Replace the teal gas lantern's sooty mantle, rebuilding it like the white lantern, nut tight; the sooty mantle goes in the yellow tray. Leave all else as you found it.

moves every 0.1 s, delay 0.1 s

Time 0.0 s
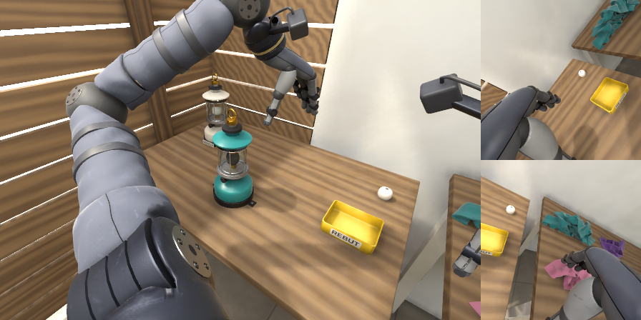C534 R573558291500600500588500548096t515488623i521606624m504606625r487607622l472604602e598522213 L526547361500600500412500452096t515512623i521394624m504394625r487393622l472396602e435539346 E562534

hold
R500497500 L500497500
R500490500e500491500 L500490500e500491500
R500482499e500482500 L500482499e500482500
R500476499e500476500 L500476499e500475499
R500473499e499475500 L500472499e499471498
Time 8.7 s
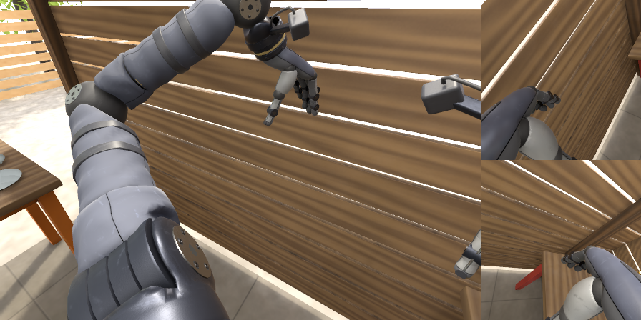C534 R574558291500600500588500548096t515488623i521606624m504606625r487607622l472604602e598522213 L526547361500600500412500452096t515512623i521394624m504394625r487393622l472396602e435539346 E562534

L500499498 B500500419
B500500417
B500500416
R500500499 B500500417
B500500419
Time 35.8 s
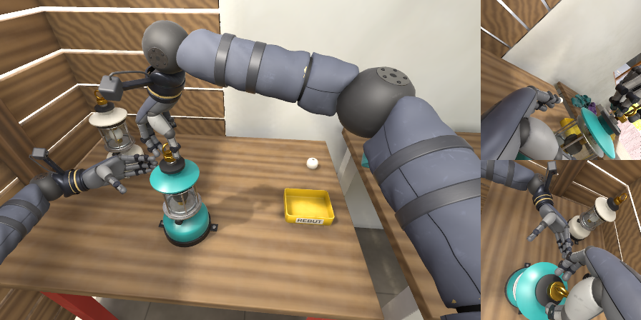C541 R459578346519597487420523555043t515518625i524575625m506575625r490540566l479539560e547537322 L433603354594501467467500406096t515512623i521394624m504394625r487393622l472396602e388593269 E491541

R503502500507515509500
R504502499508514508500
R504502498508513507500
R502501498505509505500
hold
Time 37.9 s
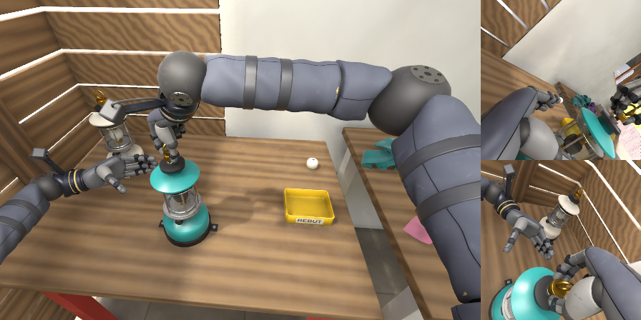C541 R460580346500600500437500577021t515529624i524565625m506566625r490540564l479539557e557537322 L433603354594501467467500406096t515512623i521394624m504394625r487393622l472396602e388593269 E491541

R501499500499473500500t501513496i499493498m500494498l500500498
R501500501500466500500t501513497r500500497l500500498
R500500500500462500500t501514496m500493497r500500497l500500498
R500499500500463500500t501516495i498492497m500492497l500501498
R500499500500468501500t501519494i498491497m500491497r500501498l500501498
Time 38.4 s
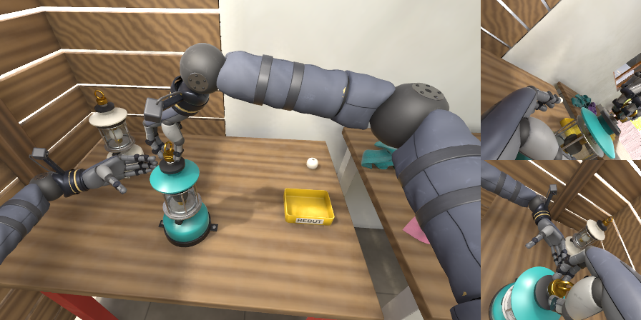C541 R460580346500600500410500544021t515529624i524565625m506566625r491540560l479540554e560544323 L433603354594501467467500406096t515512623i521394624m504394625r487393622l472396602e388593269 E491541

R500500500500476501500t502520494l500501498e494509501
R500499499501485500500r499501499
R500498499501493499500t501517495i499492498m500492497r499501499l500501499
R499497500500496500500t501513497i499494499m500494498
R500497500500496500500r500501499
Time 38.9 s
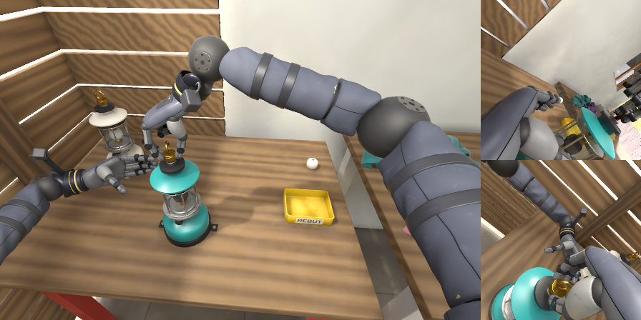C541 R460580346500600500400500500021t515529624i524565625m506566625r490541557l478541551e557548324 L433603354594501467467500406096t515512623i521394624m504394625r487393622l472396602e388594269 E491541

R500497500500496500500r500501499
R500497499500496500500i499493498r500502499
R500495499500497500500
R501494500500497500500
R503491499
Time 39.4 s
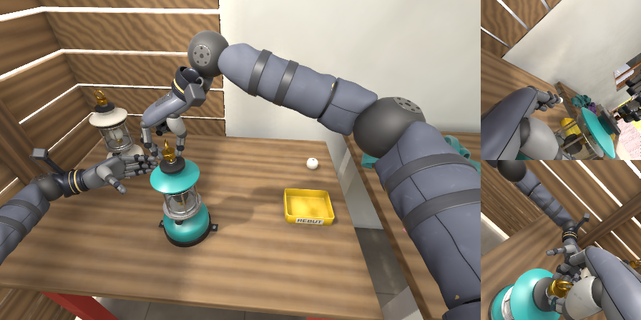C541 R460578346500600500400500493022t515529624i524565625m506566625r490543556l478542551e556548324 L433603354594501467467500406096t515512623i521394624m504394625r487393622l472396602e388594269 E491541

R507490497500500500500
R517495494500502500500t501516495i499492498m500492497
R528502490500503500500t501518494i498491497
R540507486500505500500t502520493i498490497m499490496
R546510483500505500500e550505491
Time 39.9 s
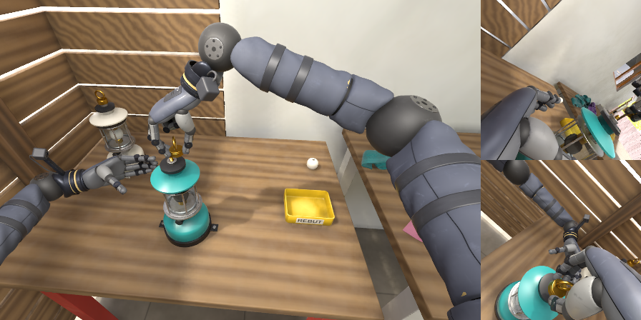C541 R467576344500600500400500494021t515529624i524565625m506566625r490543556l478542551e563548323 L433603354594501467467500406096t515512623i521394624m504394625r487393622l472396602e388594269 E491541

R544517483500505500500e549508488
R538525485e542512487
R530535489499502499500
R523542492
R518549494
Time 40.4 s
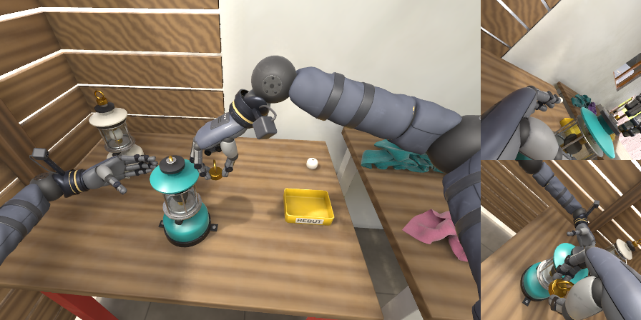C541 R488587336500600501400500501021t515530624i524565625m505566625r490543556l478542551e587554318 L433603354594501467467500406096t515512623i521394624m504394625r487393622l472396602e388594269 E491541

R515552495 L501500500500499500500
R512554496500500500500e514523490 L504502497500497500500e498508492
R510555496e511522491 L507505494501495500500e497514483
R508554497e507523492 L514509489502491499500e495523470
R505554498e503524493 L521512486503486499500e497531461
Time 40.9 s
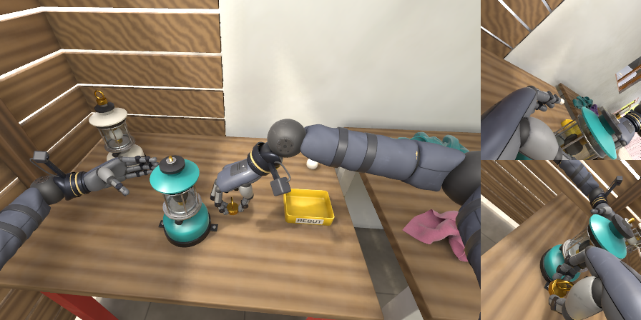C541 R495615334500600500400500502021t515530624i524565625m505566625r490543556l478542551e595567312 L435604353596501471471500404096t515512623i521394624m504394625r487393622l472396602e387596266 E491541

R503553499t501519494e499523494 L526512485504486499500e504533460
R501551499e496522495 L529508486503489499500e508527469
R500542500 L532505491502494499500e508517482
R500531500 L532502495
R500520500 L525501498500499500500
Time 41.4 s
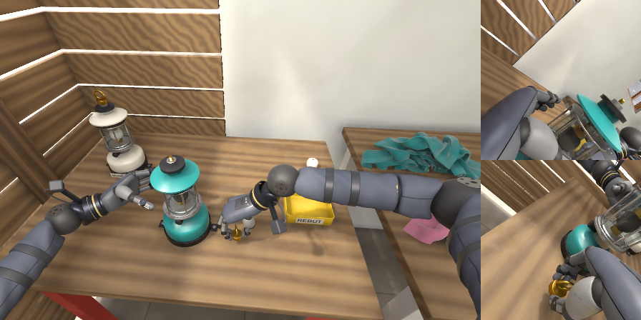C541 R497641333500600500400500502021t515530624i524565625m505566625r490543556l478542551e594579310 L449609347600501490490506401096t515512623i521394624m504394625r487393622l472396602e389610249 E491541

R500512500 L518500498
R500505500 L510500498
hold
R500500500
hold
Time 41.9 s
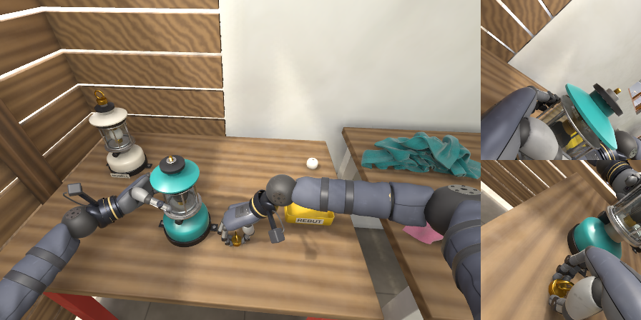C541 R497648333500600500400500502021t515530624i524564625m505566625r490543556l478542551e594582309 L457609346600501491491506401096t515512623i521394624m504394625r487393622l472396602e391612249 E491541

hold
Rt500509497i499495498m500495498 L501499500t500496501i500505501m500505500r500505500l500503502
Rt500499500i500499500m500499500 L502499500
Rt500499500i500502500m500502500 Lt500496501i500506501m500505500r500505500l500503502
Rt500498500i500503500m500503500 L501500500t500494500i500505500m500505500r500505500l500504502
Rt500497500i500504500m500504500 Lt500494500i500505500m500505500r500505500
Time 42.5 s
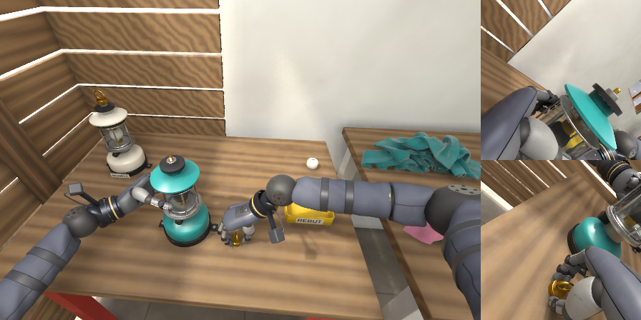C541 R497648333500600500400500502025t515527624i524566625m505568625r490543556l478542551e594582309 L458609346600500491491506401093t515507624i521401626m504399625r488399622l472399604e391612249 E491541

Rt500491500i500508500m500508500r500499502l500499501 Lt500495500i500504500m500505500r500505500l500503501
Rt500490500i500509500m500506500r500497503l500499503 Lt500495500i500505500m500505500r500505500
R500499500i500508500m501503500r500499505l500499503 Lt500494500i500505500m500505500r500505500
R500495500t500498500i500505500m501501500r500499503l501499506 Li500499500m500505500r500505500l501507503
R500489500i500501500r500500502 Lt499500500m500505500r500505500l501515503
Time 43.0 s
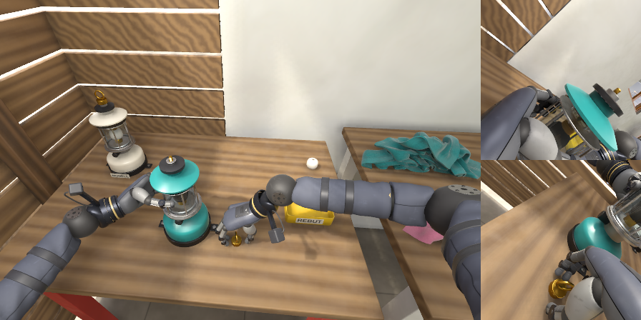C541 R497647333500600500400500502043t515517624i524577625m506575625r490541560l478540554e594582309 L458609346600501491491506401077t515499624i521407625m504407625r488407622l472403606e391612249 E491541

R500481500i500498500r500500502l501499504 Lt500491501i500506501m500502500r500505500l500506503
R500474500r500500502l500500502 Lt501473499i500516500m500506499r500503500
R500469500r500500502l500500501 L500500499500501499500t502456494i499523499m500510499r500505500l500498500
R500468499r500500502 Lt503453492i499523499m500512499r500506500l501502501
R500474499r500500502 L500500500500500500500t502453491i499525499m500513499
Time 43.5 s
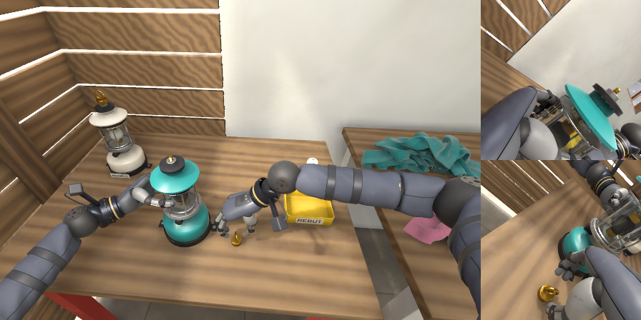C541 R497635333500600500400500502043t515518624i524576625m506575625r490541563l478540559e595577310 L458609346600500490490506401074t516497624i521408625m504409625r487410621l472409608e391612249 E491541

R500484500r500500502e502490502 Lt502454491
R500492500 Ll500503501
Rr500499501
hold
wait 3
R499501500
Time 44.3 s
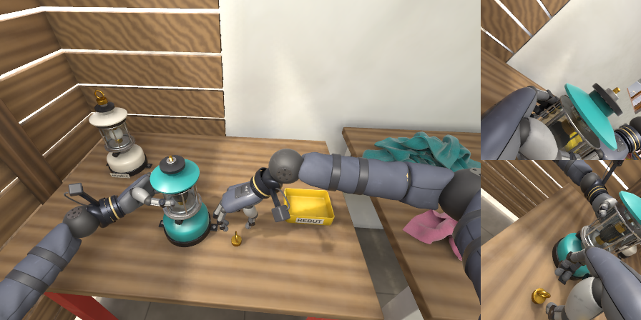C541 R497629333500600500400500502043t515518624i524576625m506575625r490540566l479540559e596573310 L458609346600500490490507401073t516497624i520408625m504409625r487411621l472409608e391612249 E491541

hold
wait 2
Rt500499501i500501501m500499500
Rt500493502i498509502m499491497
Rt500483501i495519501m499475479
Rt500476499i494525498m500470459
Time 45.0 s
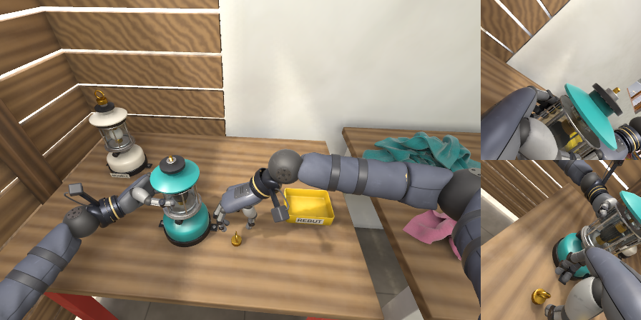C541 R497629333500600500400500502047t515513626i523582627m506569623r490540566l479540559e596573311 L458609346600500490490507401073t516497624i520408625m504409625r487411621l472409608e391612249 E491541

Rt501478497i494520496m500480460
Rm500496476 Lt500454491i500525499
Rm501499491
Ri499501500m501500495
hold
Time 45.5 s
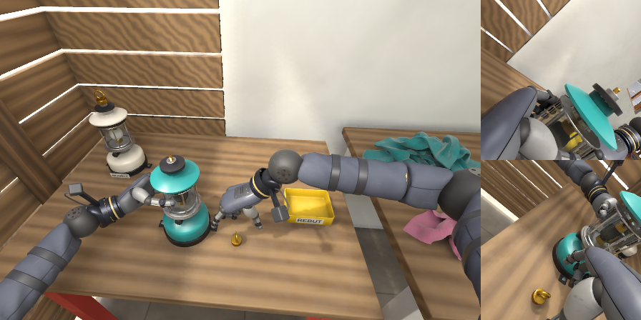C541 R497629333500600500400500502071t515488623i516606623m506544577r490540566l479540559e596573311 L458609346600500490490506401073t515497624i521408625m504409625r487411621l472408608e391612249 E491541

Rm500500498
L500499500
L500498500
L500496500
L500495500
L500495500
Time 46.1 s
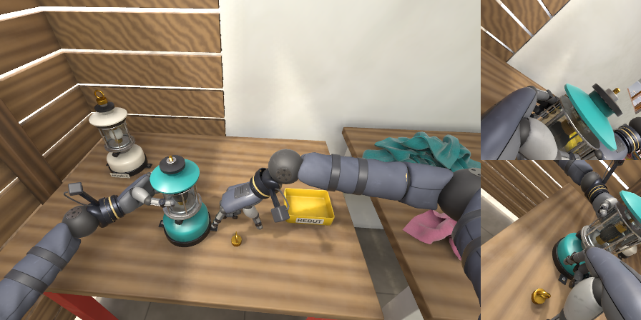C541 R497629333500600500400500502072t515488623i515606624m506543575r490540566l479540559e596573310 L458609346600500490490506401073t515497624i520408625m503409625r487410621l472408608e391612249 E491541

L500495500
L500495499
L500495499
L501496499
L501495500
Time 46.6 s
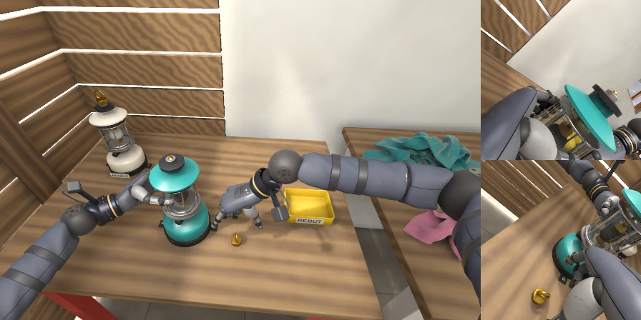C541 R497629333500600500400500502072t515488623i515606624m506543575r490540566l479540559e596573310 L458607346600500491491506401073t514497624i520408625m503409625r487410621l472408608e390611249 E491541

L500495500t504454491m501513499l501502501
L500495499
Ll501501500
hold
L500498500
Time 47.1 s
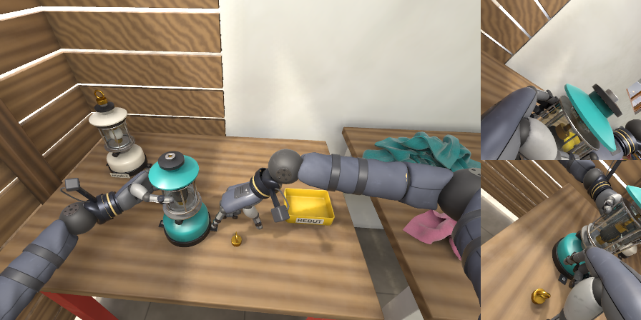C541 R497629333500600500400500502072t515488623i515606624m506543575r490540566l479540559e596573310 L458606346600500490490506401073t514497624i520408625m504409625r487410621l472408608e390611249 E491541

hold
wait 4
L501499499
Ll499501500
hold
L500498499
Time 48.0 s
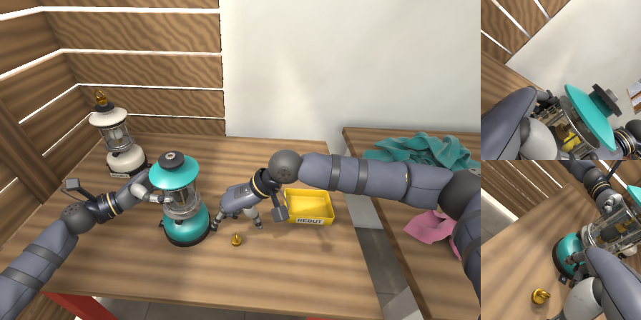C541 R497629333500600500400500502072t515488623i515606624m506543575r490540566l479540559e596573310 L458606346600500490490506401073t514497624i520408625m504409625r487410621l472409608e390611249 E491541

hold
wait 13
Lt504454491i500526499l501499500
hold
hold
hold
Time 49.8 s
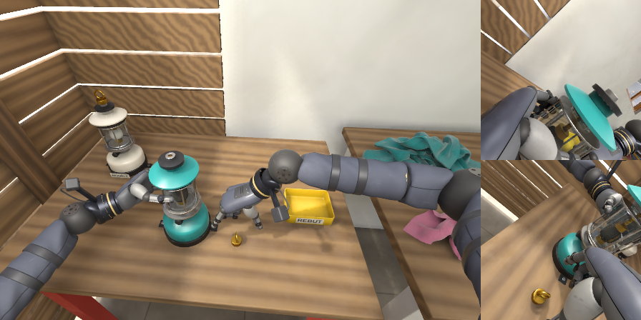C541 R497629333500600500400500502072t515488623i515606624m506543575r490540566l479540559e596573310 L458605346600500490490506401073t515497624i520408625m504409625r487410621l472408608e390611249 E491541

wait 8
Ll499500500
hold
hold
hold
R500499500500501500500t500502501i500499501
R500498501499502501500t500515502i500491502 L500495499
R499496502499504502500t500517501i500489501 L500490500
R498492505497509503500i500485501 L500481500
R496488507495513503500t500509499i500488500 L500473499
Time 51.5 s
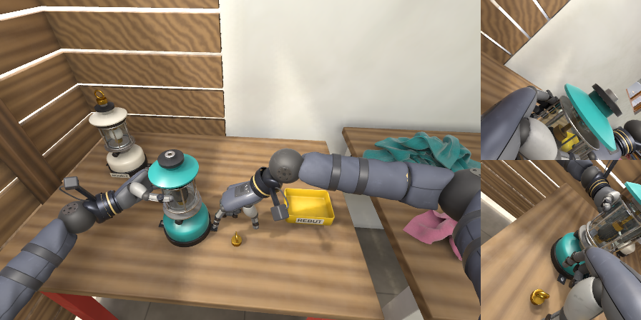C541 R497628334499600499400499505055t516501625i515597625m506543575r490540566l479540559e596573310 L458604346600500490490506401073t515496624i520408625m504409625r487410621l471407608e389610249 E491541

R495486509495515504500t500514500i500488500 L500466499e487484504
R494486510495516505500t500516500i500488500 L500462500e486481506
R495485510494517505500i500488500 L500456500e486478508
R495485510494518505500t500502500i500496500 L501451499e486476509
R495485510494517505500t501514497i502484497m500500497r500501498l500500499 L501451499e487476509
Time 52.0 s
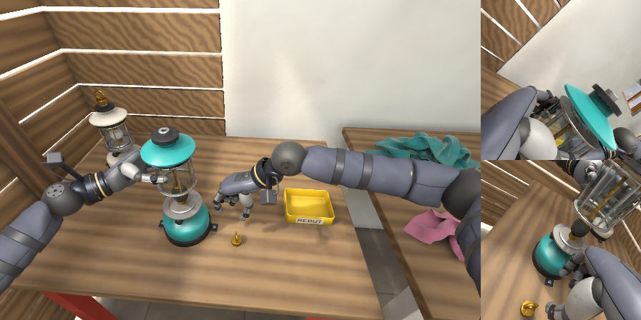C541 R494622338490599490406494532025t515520624i515577625m506543575r490540566l479540559e597572310 L458586346600500490490506401073t515496624i520408625m504409625r487410621l471407608e383602252 E491541

R495485510494517505500t500499500i500498500m500500499r500501500l500499500 L499456499e489478508
R495485510494517505500t500513497i501485497m500500499r500500499l500500499 L496465500e492482506
R495485510494517505500t499495501i499504501m500500502r500500501l500500501 L493474499e494486503
R495486510494517505500i499504501 L486483499e495492498
R495486509494517505500 L478490499e495495495
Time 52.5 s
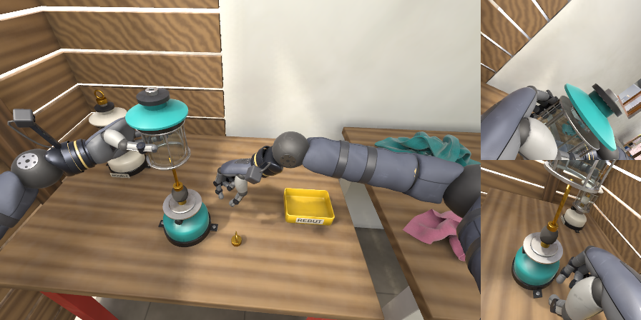C541 R490614344477596484421491561009t515529623i516564624m506543573r490540565l478539559e597571310 L457566346600501490490506401073t515496624i520408625m504409625r487410621l471407608e377591255 E491541

R494485509494517504500 L467496500e494497492
R494485509494517504500 L458498500e494497490
R495485509494518505500 L451499500e494497490
R495485509494518505500 L449499499e494495491
R495486508494517505500 L455499499e495495494
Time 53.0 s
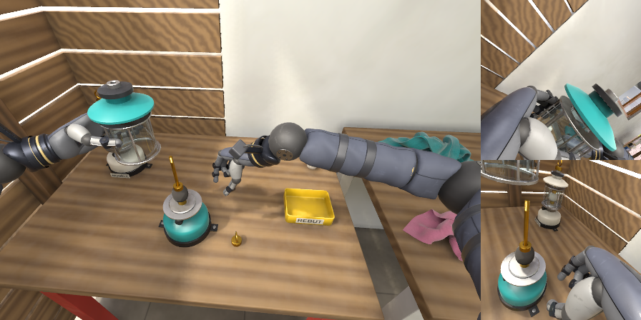C541 R487606349464592483445494583020t515522624i515571625m506543575r490541566l478539560e595570312 L438564346600500491491506401073t515496624i520408625m504409625r487410621l471407608e375589251 E491541

R493487508494516505500 L464498499e499499498
R487492504495513504500 L476498499e502503501
R479497500496510503500 L486499499t505455491l501499500e503504502
R468504493498506501500 L494499500e501502501
R461509489
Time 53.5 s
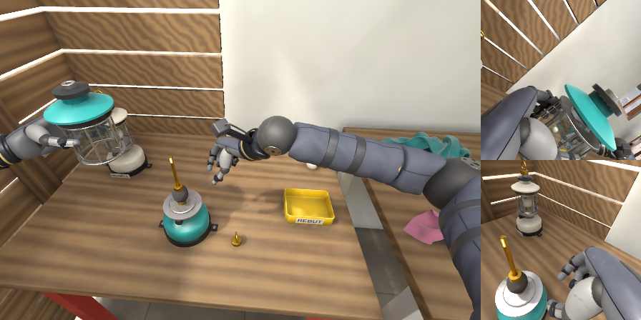C541 R480601352452587485469499595020t515522624i515571625m506543575r490541566l478539560e589571315 L421564346600500491491506401073t515496624i520408625m504409625r487410621l472407608e374589250 E491541

R463510489500501500500 Ll500502501
R470507491e474504507
R479505493 Ll499497499
R486502495 Ll500498499
R493501497 L501499499
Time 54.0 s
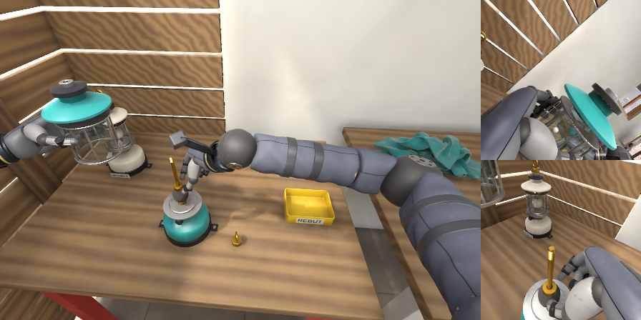C541 R463605347452587486472500596020t515522624i515571625m506543575r490541566l478539560e574574319 L420564346600500490490506401073t516496624i520408625m504409625r487410622l472406608e374589250 E491541

Lt503455491l501501500
Ll501508503
hold
hold
Ll500501500
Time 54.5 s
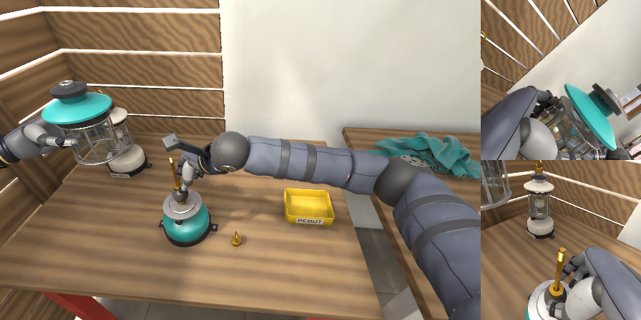C541 R461605347452587486472500596020t515522624i515571625m506543575r490541566l478539560e572574320 L420564346600500490490506401073t515496624i520408625m504409625r487410622l472408608e374589250 E491541

hold
hold
R501499499
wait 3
Rt500505500i500495500
hold
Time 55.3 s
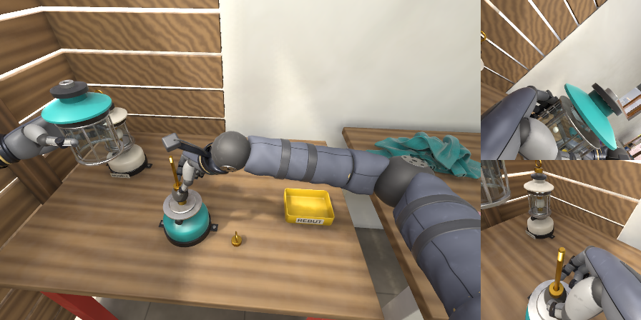C541 R461605347452587486472500596020t515522624i515571625m506543575r490541566l478539560e572574320 L420564346600500491491506401073t516497624i520408625m504409625r487411622l472409609e374589250 E491541

Rt500505500i500495500
Rt500504500i500495500
Rt500503500i500495500
Rt500503500i500494500
Rt500501500i500498499 Lt501454491m501513499r501507500
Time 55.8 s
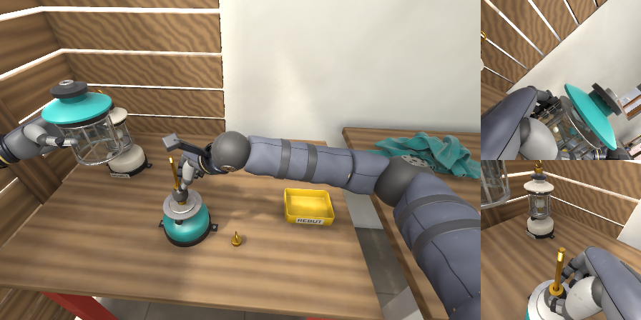C541 R461605347452587486472500596010t515528624i515564626m506543575r490541566l478539560e572574320 L420564346600500491491506401073t516497624i520408625m504409625r487411622l472409609e374589250 E491541

Rt501505499i501494498m500500498r500500499l501500499
Rt501510497i502490496m500500497r500500497l501500497
Rm500500497
R501496499t500510497i501490497m500500497r500500497l501500497
R501491499m500500497r500500497
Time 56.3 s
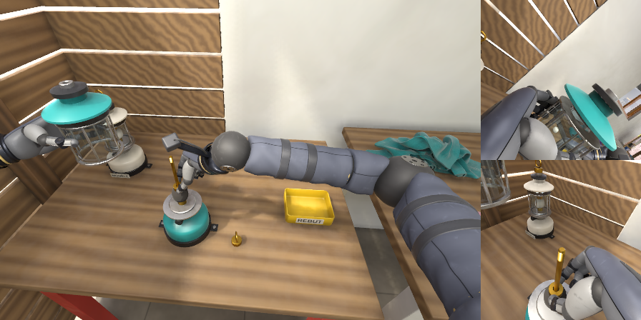C541 R461605347452587486472500596008t515530624i516562625m506543572r490541563l479539557e572574320 L420564346600500490490506401073t515497624i520408625m504409625r487411622l472409609e374589250 E491541

R501482499m500500497l500500498
R500474499t501509498m500500497r500500497l500500498
R500466499
R501459499m500500497r500501497l500501498e497475505
R501457499 Li501527498l500499500
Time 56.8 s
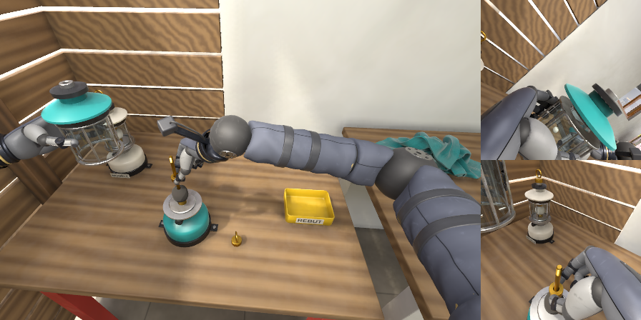C541 R461595347452587486472500596008t515530624i515562625m507544568r490540559l479539554e571569321 L420564346600500490490506401073t515497624i520408625m504409625r487411622l472409609e374589250 E491541

R501459499m500500497l500501498
R502467499m500500497r499501498
R505477500
R514488503m500501499r499501499l500501499 Lt504454491i500525498r500506500l499500500
R525494507
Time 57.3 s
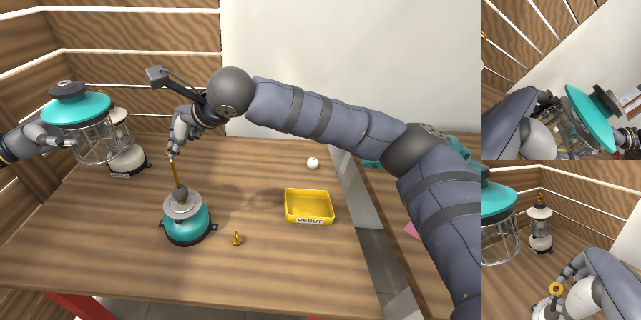C541 R462576347452587486472500596008t515530624i515562625m507544563r490542556l478541551e570558322 L420564346600500490490506401073t513497624i521409625m504409625r487410622l472407608e374589250 E491541

R534502509
R537511509e534507489
R537522508e537510486
R537530508
R535538507
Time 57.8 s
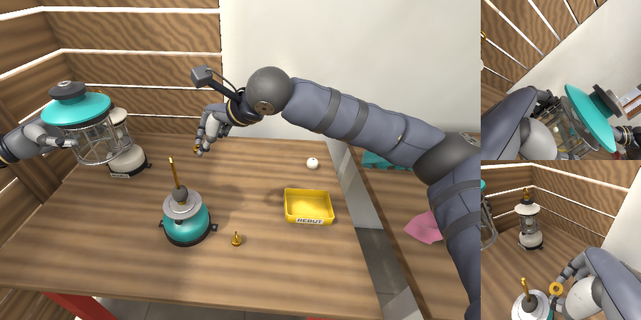C541 R478580351452587486472500596009t515530624i515562625m507545563r490542556l478542551e585561318 L420564346600500491491506401073t513497624i521409625m504409625r487410622l472407608e374589250 E491541

R531540506 Lt505454491i500526499
R524543504
R517546502
R510550501
R505552501e504520491
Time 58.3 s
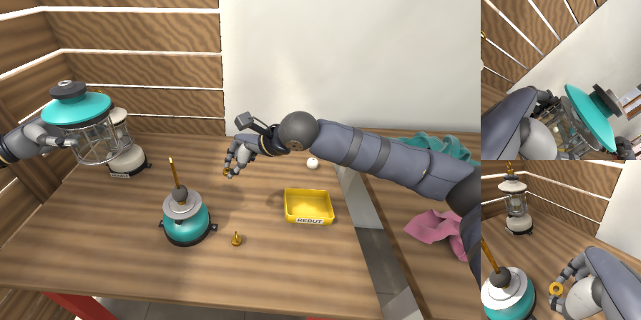C541 R493602354452586486472500596009t515530624i515562625m507545563r490542556l478542551e598572309 L420564346600500491491506401073t514497624i521409625m504409625r487410622l472407608e374589250 E491541

R501553500
R500553500 Lt506454491m500513499
R500553499
R501551499
R501544499
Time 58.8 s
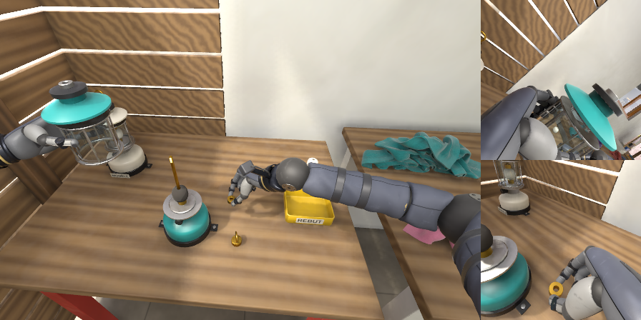C541 R494630355452587485471500596009t515530624i515562625m507545563r490542556l478542551e598585305 L420564346600500491491506401073t515497624i521408625m504409625r487410622l472407608e374589250 E491541

R500533499e495512497
R500522500
R500514500
R500508499
hold
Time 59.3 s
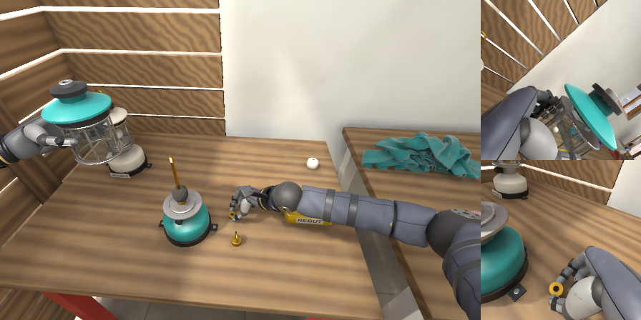C541 R494647355452587486472500596009t515530624i515562625m507545563r490542556l478542551e596591303 L420564346600500491491506401073t516497624i521408625m504409625r487411622l472407608e374589250 E491541

hold
hold
Rt500505499i501495499
Rt500499500i500499500
Rt500498500i500501500
